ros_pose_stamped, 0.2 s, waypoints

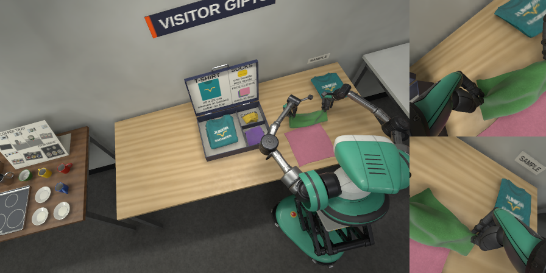R 595 -172 868, -34 18 -92, 93 -10 -36, 1, tips 15 34 125, 21 51 126, 2 48 126, -12 47 121, -28 49 110. L 611 31 870, -36 -11 -92, -93 9 36, 0, tips 15 -40 124, 23 -52 126, 4 -52 124, -13 -47 122, -28 -49 109. Base. Camera -147 583 2270, 48 4 -87, -21 -96 -16
right_pose: {position: {x: 0.5949, y: -0.1716, z: 0.8679}, orientation: {x: -0.737, y: -0.647, z: 0.071, w: 0.182}}
right_gripper: {position: 0.0007}
right_thumb: {thumb_x: 0.0149, thumb_y: 0.0338, thumb_z: 0.1254}
right_index: {index_x: 0.0213, index_y: 0.0506, index_z: 0.1257}
right_middle: {middle_x: 0.0020, middle_y: 0.0485, middle_z: 0.1256}
right_ring: {ring_x: -0.0122, ring_y: 0.0465, ring_z: 0.1212}
right_little: {little_x: -0.0276, little_y: 0.0485, little_z: 0.1096}
left_pose: {position: {x: 0.6107, y: 0.0308, z: 0.8701}, orientation: {x: 0.669, y: -0.717, z: -0.086, w: 0.174}}
left_gripper: {position: 0.0000}
left_thumb: {thumb_x: 0.0155, thumb_y: -0.0399, thumb_z: 0.1243}
left_index: {index_x: 0.0230, index_y: -0.0517, index_z: 0.1261}
left_middle: {middle_x: 0.0044, middle_y: -0.0522, middle_z: 0.1245}
left_ring: {ring_x: -0.0126, ring_y: -0.0470, ring_z: 0.1220}
left_little: {little_x: -0.0279, little_y: -0.0493, little_z: 0.1093}
base: {forward: 0.0000, left: 0.0000, turn_left: 0.000}

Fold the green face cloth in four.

right_pose: {position: {x: 0.5974, y: -0.1760, z: 0.8614}, orientation: {x: -0.745, y: -0.637, z: 0.073, w: 0.184}}
right_gripper: {position: 0.0000}
right_thumb: {thumb_x: 0.0193, thumb_y: 0.0697, thumb_z: 0.1087}
right_index: {index_x: 0.0190, index_y: 0.0317, index_z: 0.1168}
right_middle: {middle_x: 0.0048, middle_y: 0.0398, middle_z: 0.1208}
right_ring: {ring_x: -0.0122, ring_y: 0.0465, ring_z: 0.1211}
right_little: {little_x: -0.0275, little_y: 0.0485, little_z: 0.1096}
left_pose: {position: {x: 0.6180, y: 0.0256, z: 0.8637}, orientation: {x: 0.659, y: -0.725, z: -0.089, w: 0.177}}
left_thumb: {thumb_x: 0.0192, thumb_y: -0.0709, thumb_z: 0.1091}
left_index: {index_x: 0.0189, index_y: -0.0322, index_z: 0.1172}
left_middle: {middle_x: 0.0050, middle_y: -0.0465, middle_z: 0.1213}
left_ring: {ring_x: -0.0126, ring_y: -0.0469, ring_z: 0.1220}
left_little: {little_x: -0.0278, little_y: -0.0497, little_z: 0.1093}
base: {forward: 0.0000, left: -0.0001, turn_left: 0.000}
